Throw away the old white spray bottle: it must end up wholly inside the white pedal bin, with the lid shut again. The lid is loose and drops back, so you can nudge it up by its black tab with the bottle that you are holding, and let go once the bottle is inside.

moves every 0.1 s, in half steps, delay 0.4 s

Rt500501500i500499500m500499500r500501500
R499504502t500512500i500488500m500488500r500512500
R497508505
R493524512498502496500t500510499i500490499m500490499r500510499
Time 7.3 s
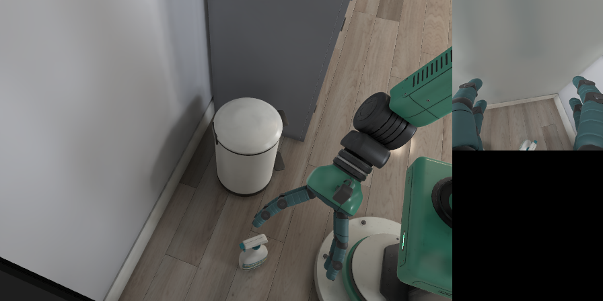C557 R529645297445558439418479554126t518426647i518574647m482574647r482426647e603545327

R490542520497504493500t500507499i500490499m500490499r500510499
R486564531495504492500t500506500i500489500m500489500r500511500
R485580540495506492500t500505500i500488500m500488500r500512500
R484596549495508490500t500506500i500488500m500488500r500512500
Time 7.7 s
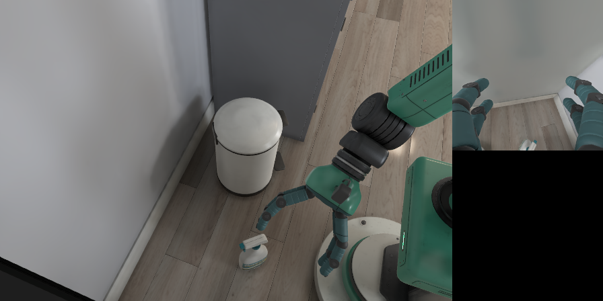C557 R529646298445558439418479554109t518437647i518562647m482562647r482438647e602546327

R488600549495508490500t500507500i500488500m500488500r500512500
R493604550494510491500t500508500i500495500m500495500r500505500
R496606549493512493500t500509500i500495500m500495500r500505500
R498604548493512493500t500509500i500496500m500496500r500504500
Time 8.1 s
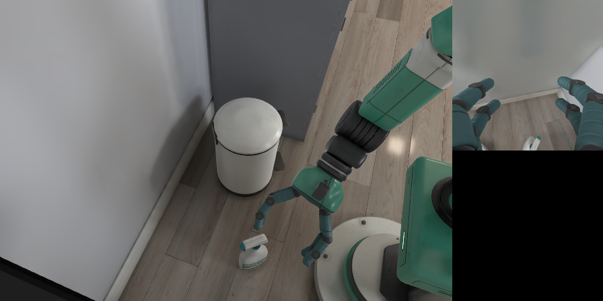C557 R526660304446559439420486558089t518445647i518550647m482550647r482450647e587551333

R501606548494512494500t500499500i500499500m500499500r500501500
R505606545496512495500t500507500i500484498m500484498r500516498
R509606543495514497500t500505500i500498500m500498500r500502500
R512606542495514497500t500514498i500484497m500484497r500516497
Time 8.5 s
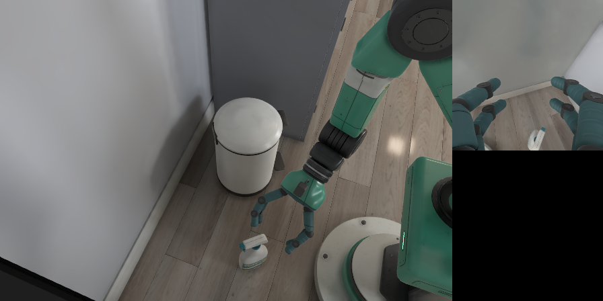C557 R524681314445559440423494564070t518455646i518541647m482541647r482459647e566567348

R514608542495516497500t500501500i500506501m500506501r500494501
R518610539497516498500
R520608536498516499500
R524608534498516499500
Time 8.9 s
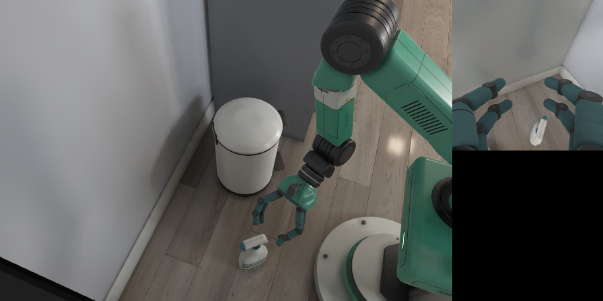C557 R525700323443558442428498569056t518461647i518532646m482532646r482468646e553589363

R525608532498516499500
R526610530498518499500
R527608528500518500500
R531608526501518498500
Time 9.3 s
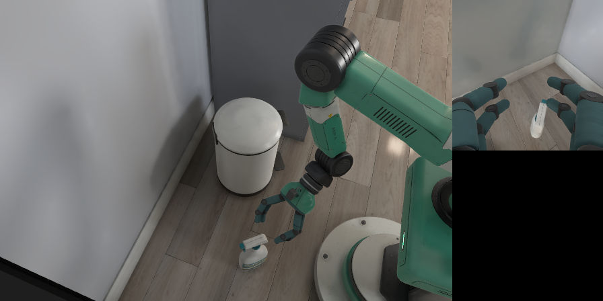C557 R529725332437557448437501578059t518462647i518537647m482537647r482463647e549615378

R530608523502518501500
R531606522502518501500
R531604522502520501500
R528590520502518501500
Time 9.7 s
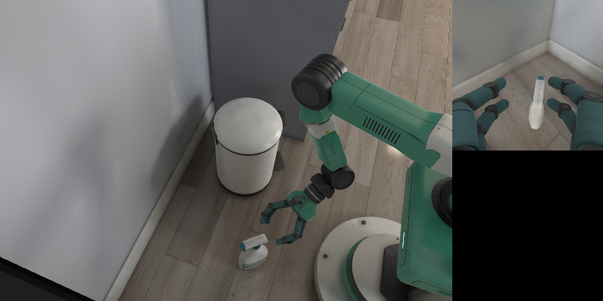C557 R534748338431556455447502585060t518462647i518538647m482538647r482462647e552642388

R522574514502514501500
R515550509502510501500
R510530506503506499500
R504514505
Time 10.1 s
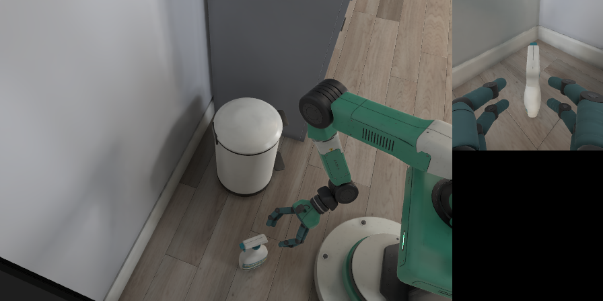C557 R540767342426556463457502590060t518462647i518538647m482538647r482462647e561666392

hold
hold
hold
R495504497
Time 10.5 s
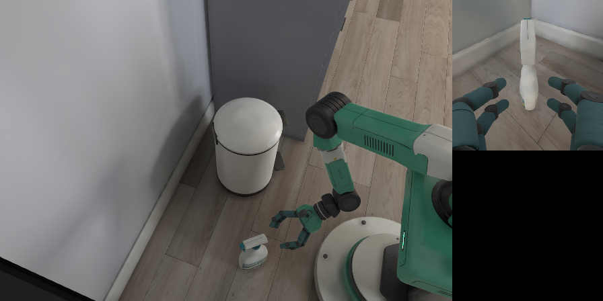C557 R543779345423556470464500593060t518462647i518538647m482538647r482462647e568678393

R487508494
R473520490
R461528488
R454534483
R452534482
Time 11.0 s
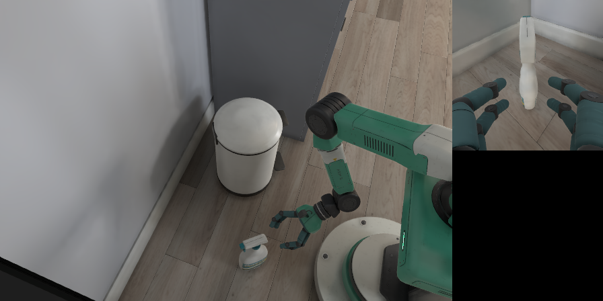C557 R543779345423556470464500593060t518462647i518538647m482538647r482462647e568678392

R457532483
R460528485t500506500i500494500m500494500r500506500
R466524486500500500500t500512500i500488500m500488500r500512500
R472522488t500512500i500488500m500488500r500512500
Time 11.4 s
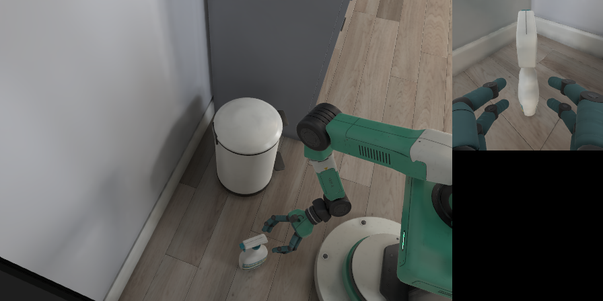C557 R536784342423556470464500593060t518462647i518538647m482538647r482462647e560681384

R481514493t500512500i500487500m500487500r500513500
R489508495t500512500i500487500m500487500r500513500
Rt500502499i500496498m500495498r500504498
Rt500503498i500493497m500490496r500510496
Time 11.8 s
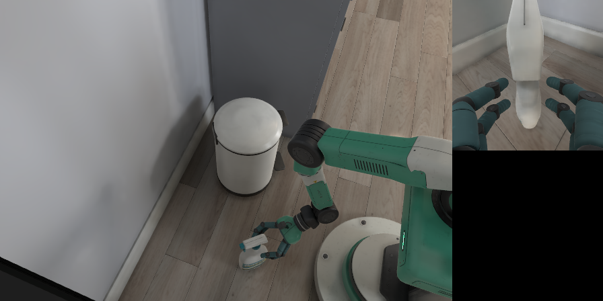C557 R528791339423556470464500593050t518468647i518533647m482533647r482467647e554685373

Rt500505497i500492496m500489495r500511495
Ri500491497m500488496r500513496
Rt500507498i500491497m500487497r500513496
R502500501t500507497i500489496m500486496r500515495
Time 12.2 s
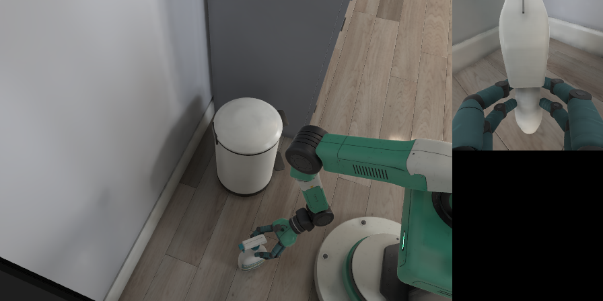C557 R525792338423556470464500593029t518478647i518522648m482525648r482475648e553686370

R503494502t500508497i500488496m500485495r500516495
R504482505t500509496i500487495m500483494r500517494
R505464510t500510497i500486495m500482494r500518494
R509454524500502500500t500510496i500485494
R516458543499504497500t500513496i500482494m500486495r500512497
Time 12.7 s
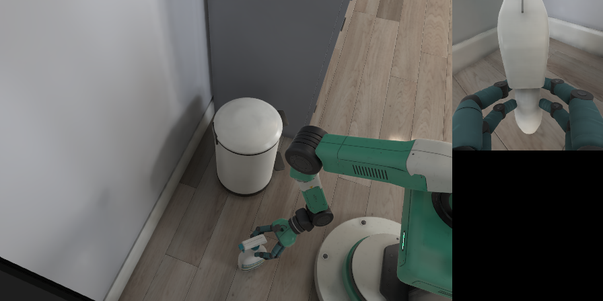C557 R525792338423556470464500593028t519478646i518521646m482524646r482476646e553686370

R525472562500506493500t500507499i500491498m500495500
R535488580500508493500r500504500
R541498589500508493500t500504500i500497500m500495499r500506498
R530502561t500493504i500510506m500508505r500492505
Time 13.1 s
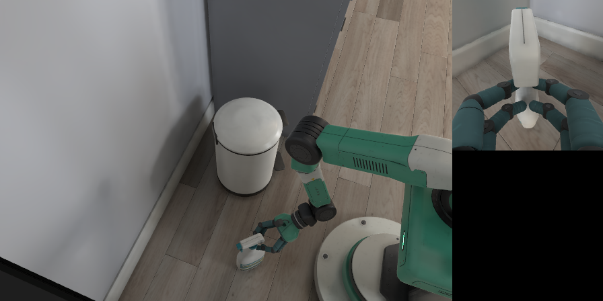C557 R526786341423557471465500594008t518486643i518510641m482508641r482492641e552681374

Rt500497504i500506506m500504505r500496505
Rt500499503i500503504m500503504
Rt500503501i500498501m500497501r500502501
Rt500505500i500495500m500495500r500505500
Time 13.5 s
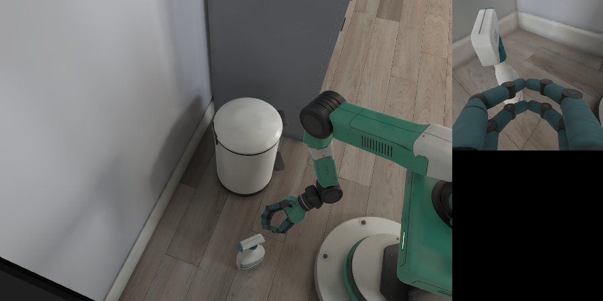C557 R534783357424560475470502595000t518491643i518505641m482506642r482493642e563674390

R500500500t500501500i500501500m500501500r500499500
R501500498t500485500i500516500m500516500r500484500
R500502496t500473500i500529500m500529500r500472500
R498504487500496500500t500473500i500528500m500528500r500472500
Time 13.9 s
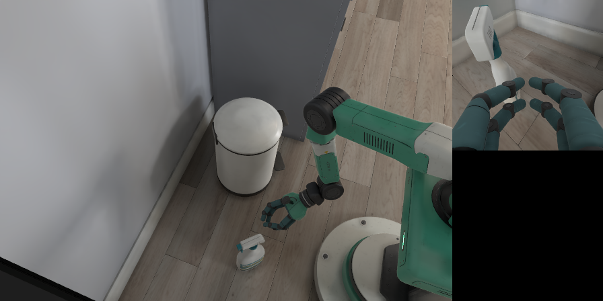C557 R534783358425560474470502595004t518489647i518509647m482509647r482490647e566674393

R495508478502494501500
R494510468502492501500
R494514464502492501500
R494514461500492500500
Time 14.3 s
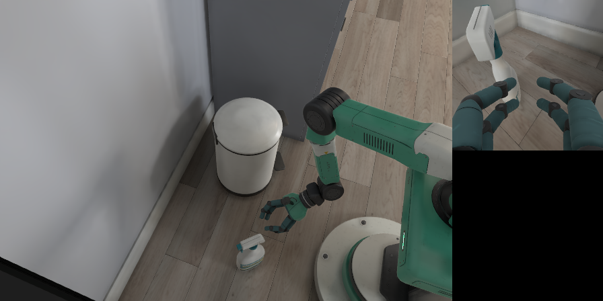C557 R534784358425560474469502595040t518471647i518527647m482527647r482473647e566674393

R494514461500492500500i500501500
R491514461502490501500
R489516465502492501500
R484518469502494501500
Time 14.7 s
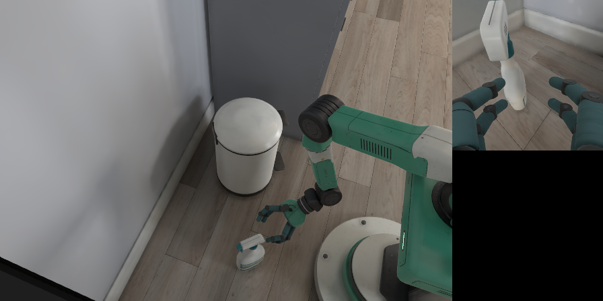C557 R533786351426560471464501593063t518460647i518539647m482539647r482460647e562676388

R480520476
R474522482
R473522486
R473522486
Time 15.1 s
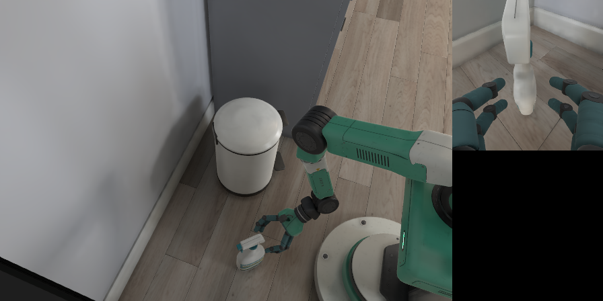C557 R531789343427560467459500591064t518460647i518540647m482540647r482460647e558679382

R475522487
R479518489
R482514491
R487510494
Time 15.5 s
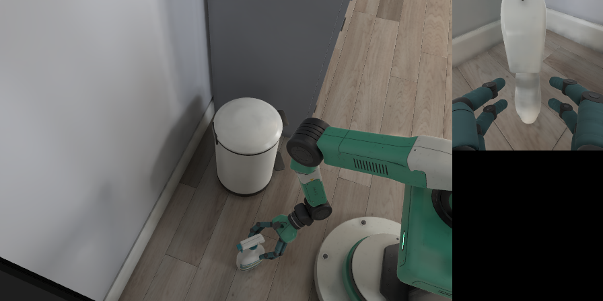C557 R526793340428560466458500591064t518460647i518540647m482540647r482460647e554683374

R494506499
R497502501
Rt500503500i500498500m500498500r500502500
Rt500512500i500488500m500488500r500512500
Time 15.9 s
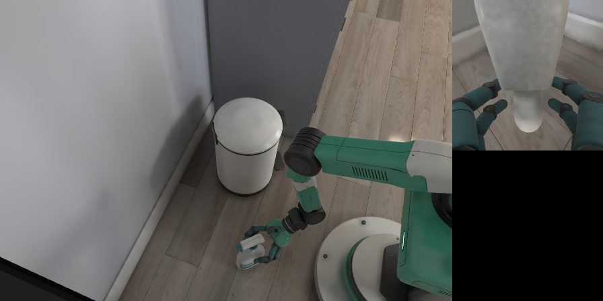C557 R522797338428560466458500591064t518460647i518540647m482540647r482460647e552685369

Rt500512500
Rt500513500i500488500m500488500r500512500
Rt500513500i500488500m500491500r500504500
Rt500512500i500488500m500500499r500500499
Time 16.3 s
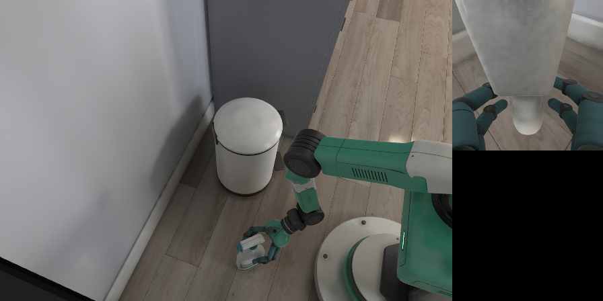C557 R521797338428560467458500591061t518462647i518539647m482539647r482461647e551686368

Rt500504498i500497499m500494498r500506498
Rt500515493i500481492m500476492r500524492
Rt500526488i500465483m500461484r500538485
Rt500532484i500458477m500454478r500545479
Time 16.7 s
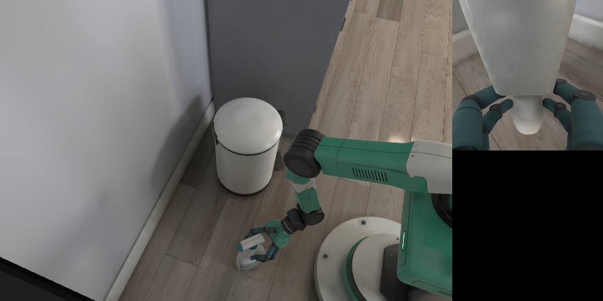C557 R521797337428560466458500591035t518475648i518526647m482531648r482469647e551686368

Rt500531485i500459478
Rr500543480
hold
hold
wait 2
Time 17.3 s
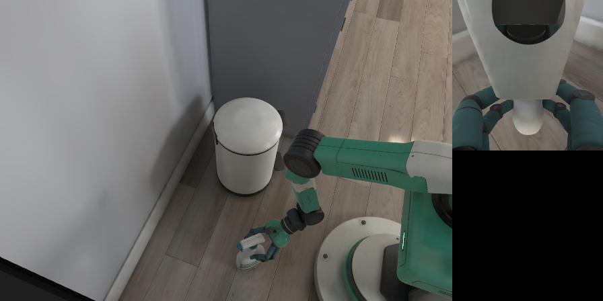C557 R521797338428560467458500591031t519478646i518524646m482529646r482471646e551686368

R501492498
R501482498
R500468500499498502500
R496458502
R501456503
R499464502
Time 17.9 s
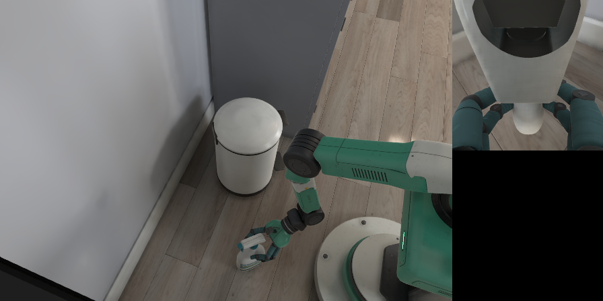C557 R521797337428561467458500591031t519478646i518524646m482529646r482472646e551686368

R502480501
hold
hold
hold
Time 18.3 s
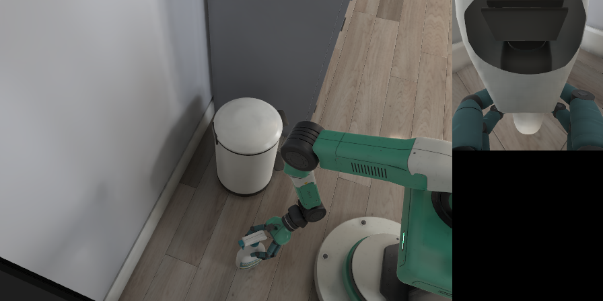C557 R521790337428560466457500590029t519479646i518523646m482528646r482472646e549680369

R502496504
R504498509500502500500
R508500521
R514500534499504497500
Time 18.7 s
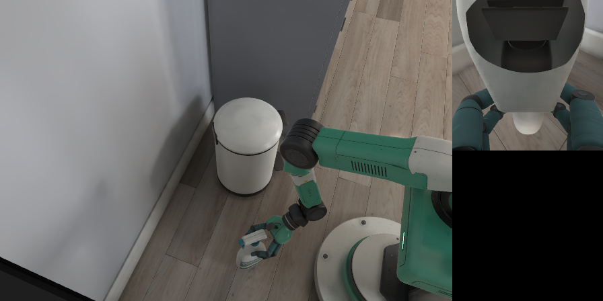C557 R521788337428560466457500590029t519479646i518523646m482528646r482472646e548678370

R522500549500506496500
R529500563499508494500
R537500577499510494500
R542498585499510494500
